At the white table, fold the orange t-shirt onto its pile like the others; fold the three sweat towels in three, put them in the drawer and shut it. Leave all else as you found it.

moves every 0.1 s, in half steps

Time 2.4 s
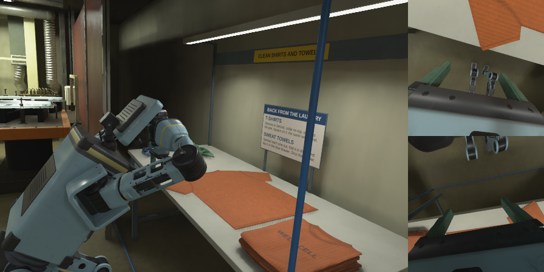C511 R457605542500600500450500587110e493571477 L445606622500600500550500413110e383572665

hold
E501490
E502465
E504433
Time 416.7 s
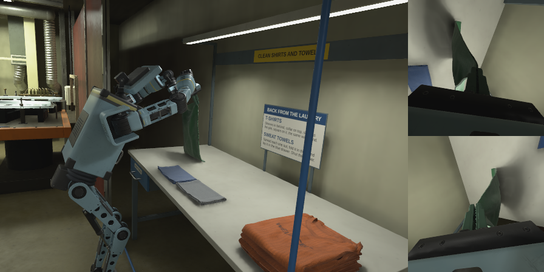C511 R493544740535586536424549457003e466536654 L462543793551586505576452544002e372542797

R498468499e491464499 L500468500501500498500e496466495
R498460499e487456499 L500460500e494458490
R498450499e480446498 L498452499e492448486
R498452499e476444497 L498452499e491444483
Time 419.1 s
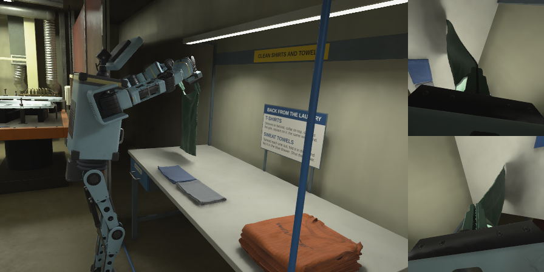C511 R494524740533587536423547456003e448508657 L463523794550586504577453544002e369514784

hold
hold
hold
hold
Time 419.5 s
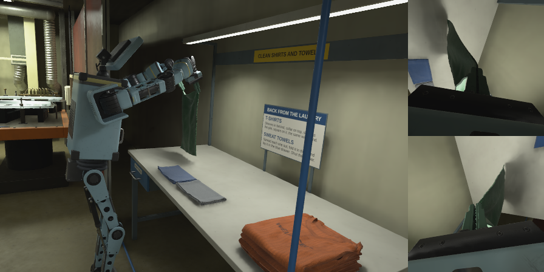C511 R494524740533587536423547456003e448508657 L463523794550586504577453544002e368514784

hold
hold
hold
hold
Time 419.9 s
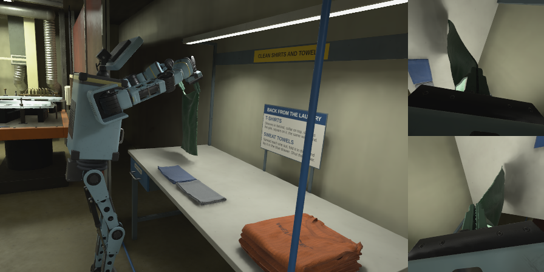C511 R494524740533587536423547456003e448508657 L463523794550586504577453544002e368514784

hold
hold
hold
hold
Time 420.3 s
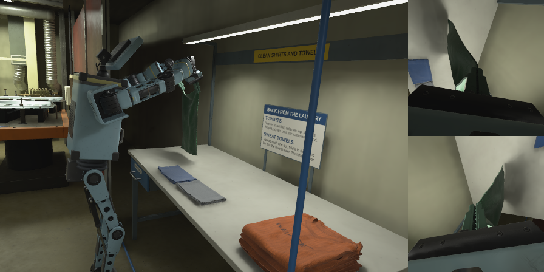C511 R494524740533587536423547456003e448508657 L463523794550586504577453544002e368514784

hold
hold
hold
hold
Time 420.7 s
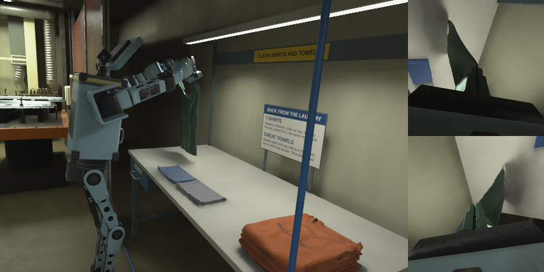C511 R494523740533587536424547456003e448508657 L463522794550586504577453544002e368514784

hold
hold
hold
hold
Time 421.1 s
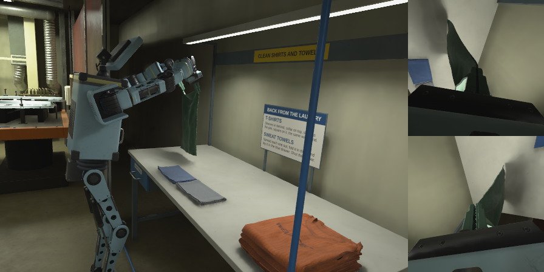C511 R494523740533587536424547456003e448508657 L463522794550586504577453544002e368514784

hold
B500498501
B500493506
B501485512
